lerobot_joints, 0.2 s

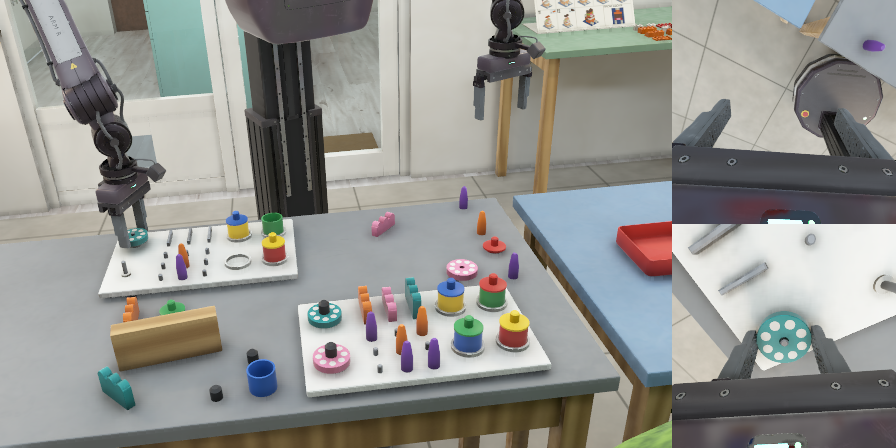R joints 69 112 -130 119 -32 -17 39, 134 -454 43, 0 0 -100, 70 -71 0, 55. L joints -6 103 -22 134 -60 -8 130, 282 349 174, 1 0 -100, 0 -100 0, 110. Torso joints 817. Base. Camera 1392 -647 686, -78 40 -47, 48 87 -5
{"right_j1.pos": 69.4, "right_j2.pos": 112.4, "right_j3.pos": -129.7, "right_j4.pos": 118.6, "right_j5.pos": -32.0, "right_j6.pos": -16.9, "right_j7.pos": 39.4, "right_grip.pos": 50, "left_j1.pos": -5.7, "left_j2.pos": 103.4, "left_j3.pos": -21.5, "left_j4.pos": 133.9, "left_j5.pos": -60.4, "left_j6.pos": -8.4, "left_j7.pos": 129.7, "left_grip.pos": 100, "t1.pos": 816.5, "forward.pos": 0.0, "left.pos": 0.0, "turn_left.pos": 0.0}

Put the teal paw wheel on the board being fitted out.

{"right_j1.pos": 66.2, "right_j2.pos": 111.2, "right_j3.pos": -128.0, "right_j4.pos": 118.4, "right_j5.pos": -30.4, "right_j6.pos": -16.4, "right_j7.pos": 40.2, "right_grip.pos": 41, "left_j1.pos": -5.2, "left_j2.pos": 104.0, "left_j3.pos": -21.7, "left_j4.pos": 134.3, "left_j5.pos": -60.3, "left_j6.pos": -7.9, "left_j7.pos": 130.1, "left_grip.pos": 100, "t1.pos": 813.7, "forward.pos": -0.1, "left.pos": -0.1, "turn_left.pos": 0.0}
